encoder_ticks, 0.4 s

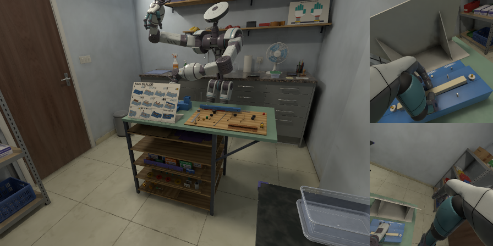R joints 114 47 -57 104 -104 107 -131, 649 -221 1495, 0 0 -100, 100 0 0, 119, tips 21 -14 152, 30 130 154, 6 130 155. L joints 83 19 -98 100 33 -81 115, 663 -123 891, 3 -21 -98, -94 -34 4, 2, tips 26 -41 134, 28 -71 136, 9 -55 79. Torso joints 543. Base. Camera 1834 1043 1395, -70 -58 -41, -63 78 -4
3340,2587,1401,3231,862,3260,562,119,21,-14,152,30,130,154,6,130,155,2996,2259,938,3182,2418,1128,3351,2,26,-41,134,28,-71,136,9,-55,79,543,0,0,2048

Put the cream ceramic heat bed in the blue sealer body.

3340,2587,1401,3231,862,3260,562,119,21,-14,152,30,130,154,6,130,155,2995,2257,939,3182,2418,1126,3352,0,27,-50,130,29,-62,132,9,-56,79,543,0,0,2048
